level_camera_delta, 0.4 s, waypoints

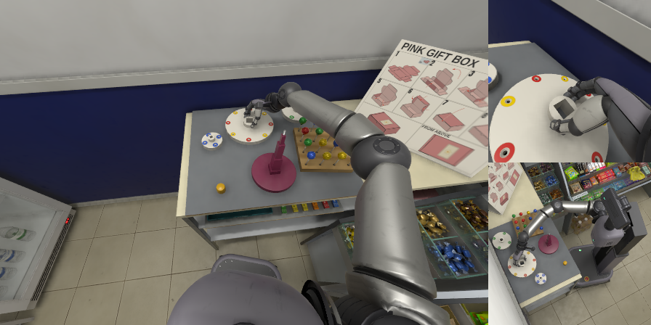R 22 469 511, -39 91 -15, -35 1 94, 42, tips 13 11 105, 20 65 105, 5 66 105, -8 34 53. Base. Head 9 56. Camera 511, 0 83 55, 100 0 0

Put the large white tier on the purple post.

R500479500500499500485t502528493i498485497m501486496r500500497 B500500500
